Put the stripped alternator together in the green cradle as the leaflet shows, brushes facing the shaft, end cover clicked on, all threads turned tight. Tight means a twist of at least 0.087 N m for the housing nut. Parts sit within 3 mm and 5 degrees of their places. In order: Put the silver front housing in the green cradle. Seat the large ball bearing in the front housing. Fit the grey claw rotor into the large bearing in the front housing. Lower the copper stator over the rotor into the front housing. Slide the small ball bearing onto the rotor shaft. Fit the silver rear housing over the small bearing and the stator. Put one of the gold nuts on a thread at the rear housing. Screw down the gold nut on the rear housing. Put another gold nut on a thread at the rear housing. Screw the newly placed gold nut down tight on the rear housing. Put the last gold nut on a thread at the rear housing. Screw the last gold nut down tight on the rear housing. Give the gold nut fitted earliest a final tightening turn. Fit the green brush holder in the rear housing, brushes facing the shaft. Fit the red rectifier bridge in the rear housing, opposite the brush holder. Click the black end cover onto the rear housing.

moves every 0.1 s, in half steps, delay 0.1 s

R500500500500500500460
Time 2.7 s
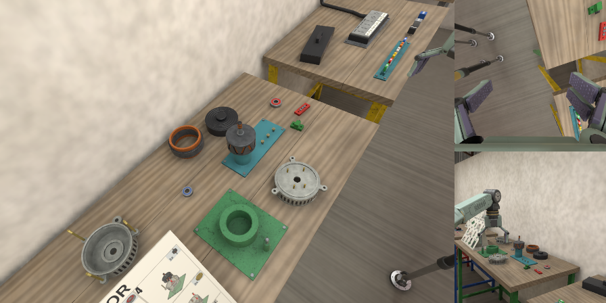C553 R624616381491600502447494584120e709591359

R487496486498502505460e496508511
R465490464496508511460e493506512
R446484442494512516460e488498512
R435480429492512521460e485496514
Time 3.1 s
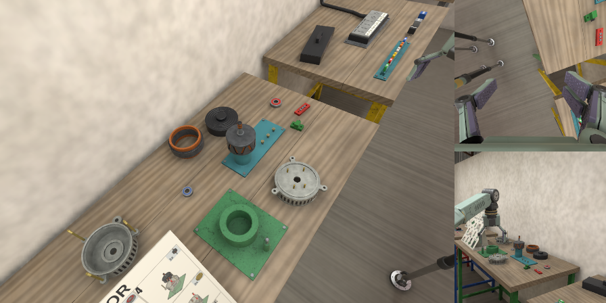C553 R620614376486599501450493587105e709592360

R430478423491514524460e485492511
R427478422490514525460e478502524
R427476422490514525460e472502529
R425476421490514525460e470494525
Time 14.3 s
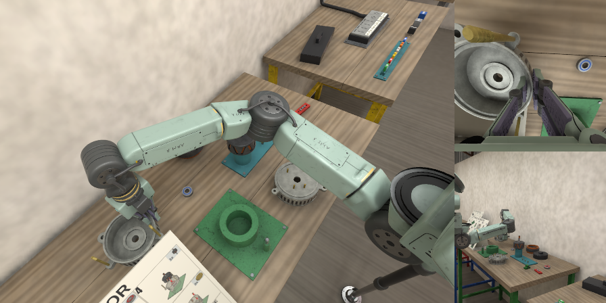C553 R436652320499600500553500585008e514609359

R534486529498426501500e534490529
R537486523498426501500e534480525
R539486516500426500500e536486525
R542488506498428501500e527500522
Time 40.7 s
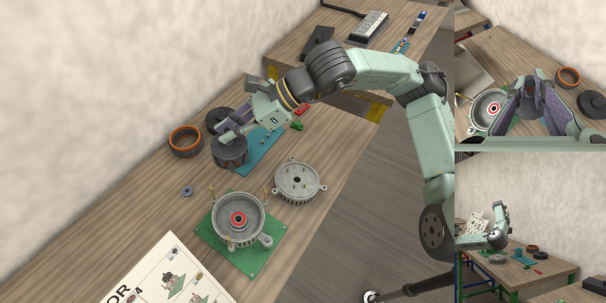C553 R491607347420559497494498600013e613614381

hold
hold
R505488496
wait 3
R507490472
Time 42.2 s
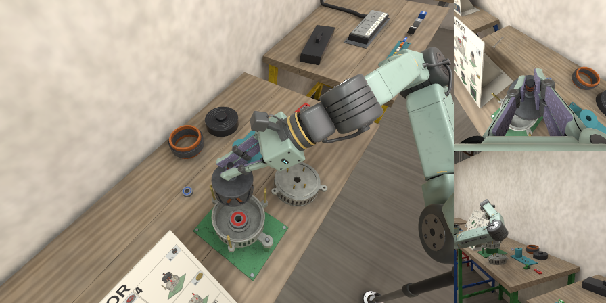C553 R493607321419559497495498600013e606601378

R505528484
R503528500
R504518502
R506512501
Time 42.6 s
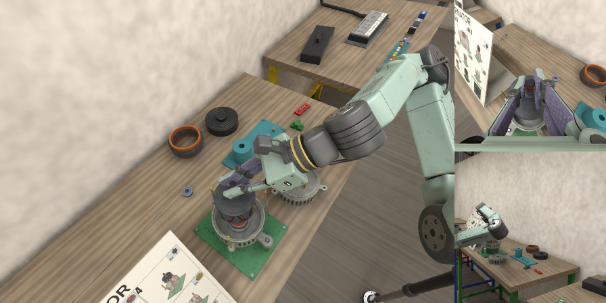C553 R493614315419559497494498600013e605601378

R506514498
R504522499
R503528500
R504530499
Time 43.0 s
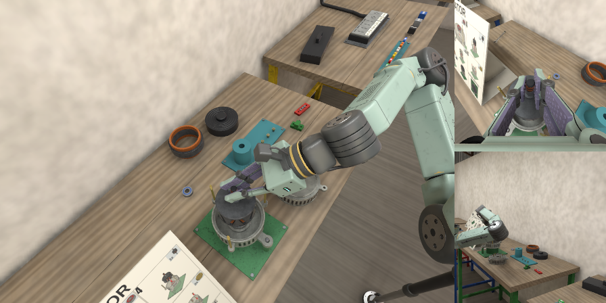C553 R493619315419559497494497600013e605603379

R504530499
R504532499
R504530499
R504522499
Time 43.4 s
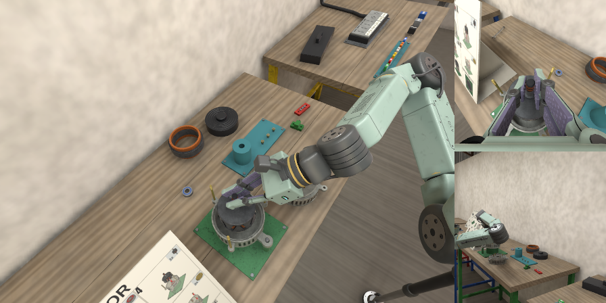C553 R493626315419559497494497600013e606607380

R504514499
hold
R504496499
hold
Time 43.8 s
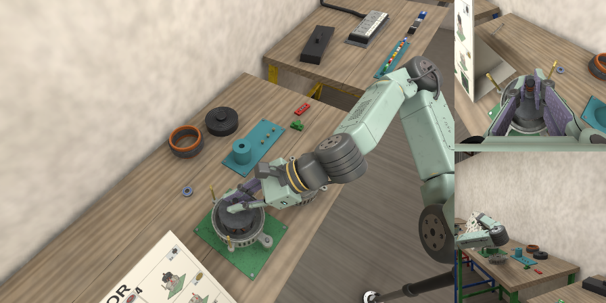C553 R493632315419559497494498600013e606609381

hold
R502504499499500498523
hold
hold
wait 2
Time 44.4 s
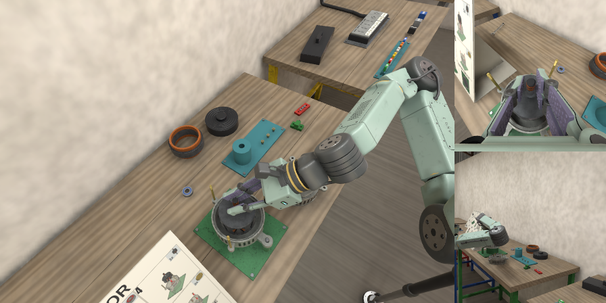C553 R493632315419559496494498600025e606610381

hold
R500484500
R500458500
R500442500
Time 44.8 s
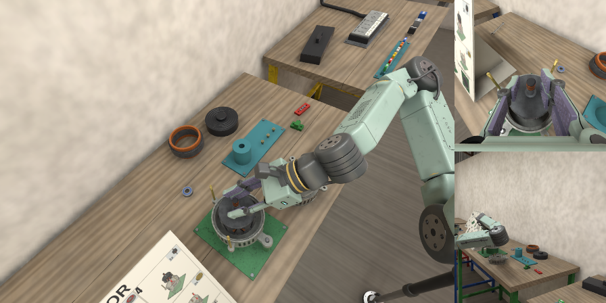C553 R493631315419559497494498600036e606609380

R500442500
R500458500
hold
hold
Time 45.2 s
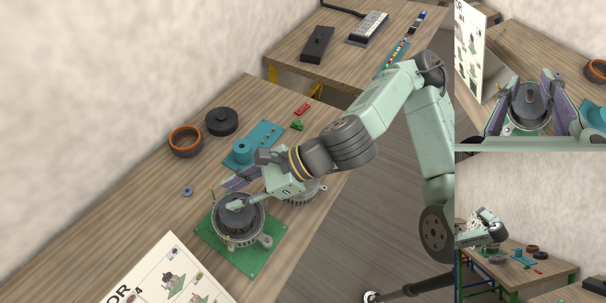C553 R493621315420559497494498600036e605604379

R500500500
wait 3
R498502501
hold
R498500501
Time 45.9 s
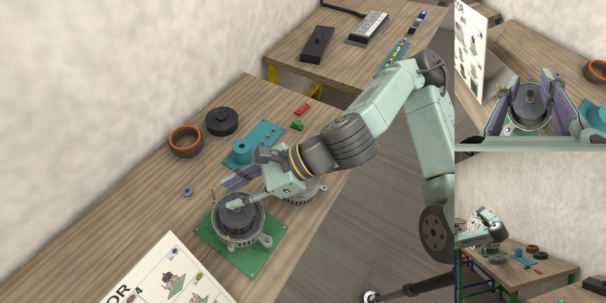C553 R493620315420559497494498600036e605604379

hold
hold
B501501500
B502506500
B505514500
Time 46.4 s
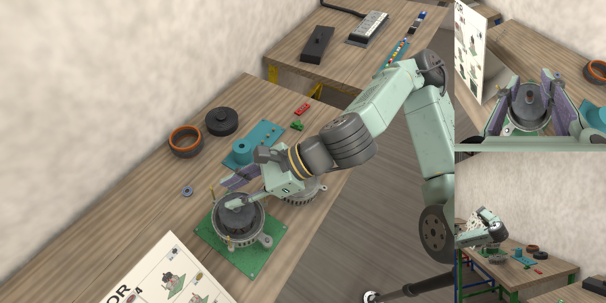C553 R493620315419559497494498600036e605604379

B509523500
B512531500
B513534500
B513534500
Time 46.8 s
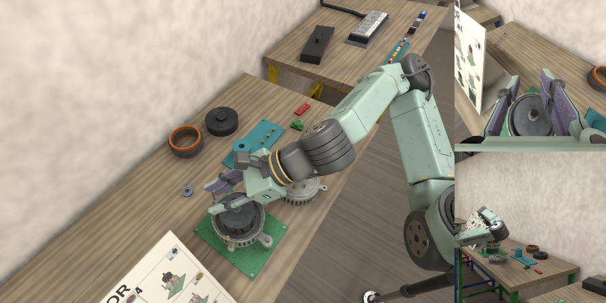C553 R482620312419559496494498600036e597604377

B511530500
R501500502 B508524499
B505514499
hold
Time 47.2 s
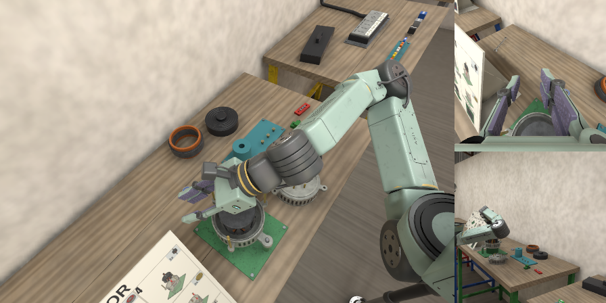C553 R470620309420559497495498600036e584604372

hold
hold
hold
hold
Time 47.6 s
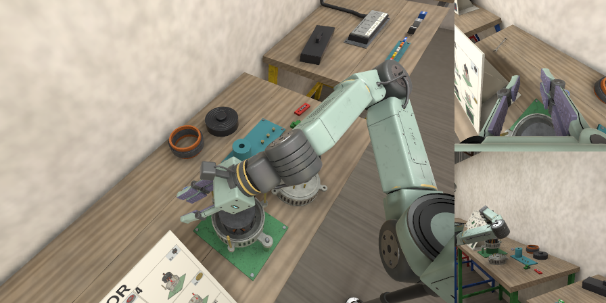C553 R470620309420559497495498600036e583604372

hold
R493512530498506491540
R484526562494512482540
R477536587491518474540
R476538595491520472540
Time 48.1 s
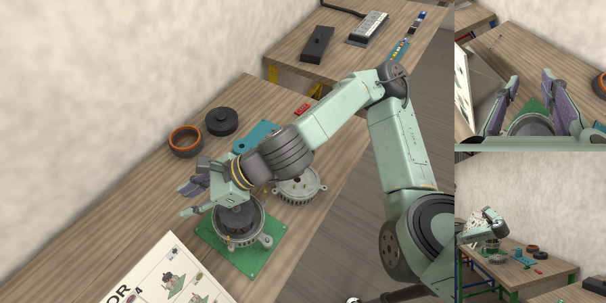C553 R468623315423564499499500600043e583604372

R476540598492520469540
R475542601492520469540
R477540600492520469540
R477540602492520469540
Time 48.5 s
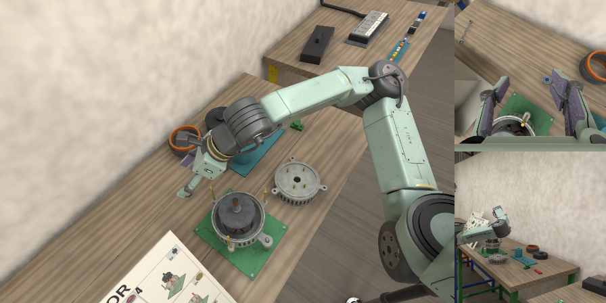C553 R463631335439579503513506599077e579604372

R477540600493520470535
R476540598493522470500
R476538598493522470500
R475538596493520470500
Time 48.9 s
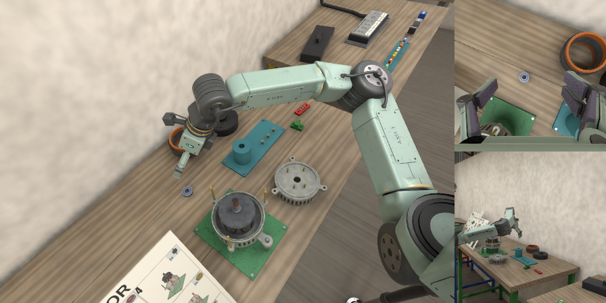C553 R458640356459591505529508595112e570603371

R475540601493520470500
R476540598493520470500
R476538595493520470500
R475536591494520472500
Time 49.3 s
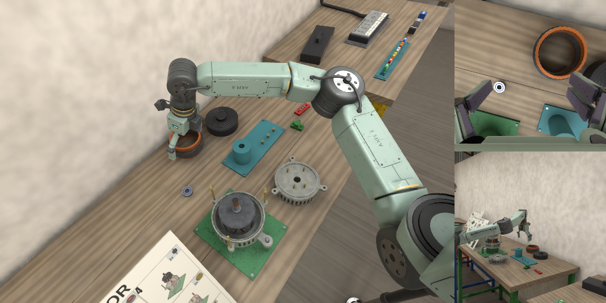C553 R453648377481598503544506590120e554604368

R479530576496516478500
R486522555497512482500
R493512530500506490500
R496506511
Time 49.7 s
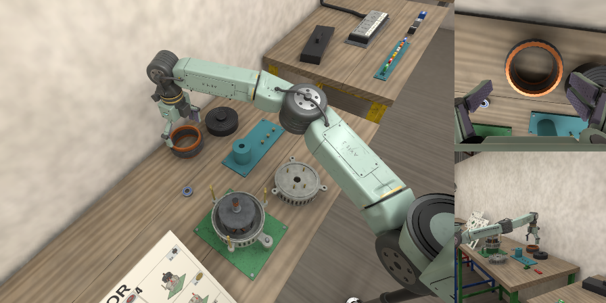C553 R450654393498600498555502584120e533608360

hold
hold
R498522501503500500500
R497542502503502500500
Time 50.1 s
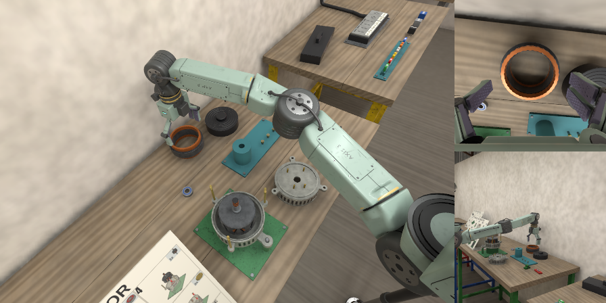C553 R449655394500600499555501583120e531609359

R497548502
R497540500
R500524500
hold
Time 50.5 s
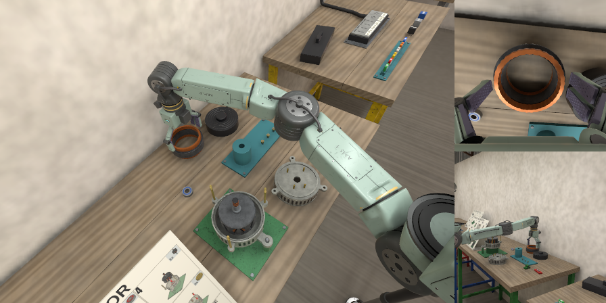C553 R449664395500600500556500583120e532612361

R500500500
R499500498502500499460
R500500500502500499460
R500498500500500500460
